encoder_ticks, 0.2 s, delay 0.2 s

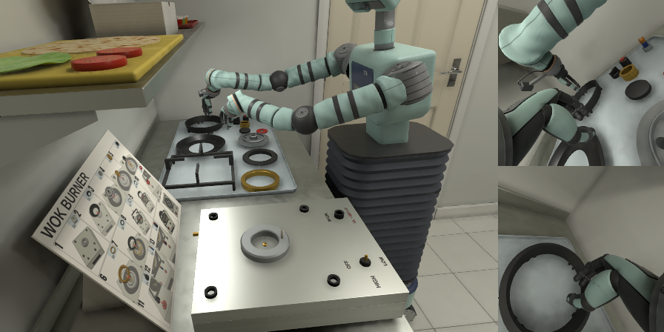R joints 69 32 -24 48 47 -113 111, 681 -357 83, 0 0 -100, 42 -91 0, 22, tips 13 22 104, 20 56 106, 5 57 105. L joints 75 3 -44 50 82 -49 -11, 598 -182 84, 14 -31 -94, -40 85 -34, 22, tips 13 -22 105, 20 -56 106, 6 -57 105. Torso joints 243. Base. Camera 588 1072 537, -5 -88 -47, -100 8 -4
2835,2408,1774,2593,2583,763,3311,22,13,22,104,20,56,106,5,57,105,2905,2088,1547,2614,2981,1494,1926,22,13,-22,105,20,-56,106,6,-57,105,243,0,0,2048

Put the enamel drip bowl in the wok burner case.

2836,2409,1773,2588,2582,769,3307,23,13,21,105,20,56,106,5,57,105,2908,2083,1547,2606,2981,1495,1923,22,13,-21,105,20,-56,106,5,-57,105,243,0,-16,2085
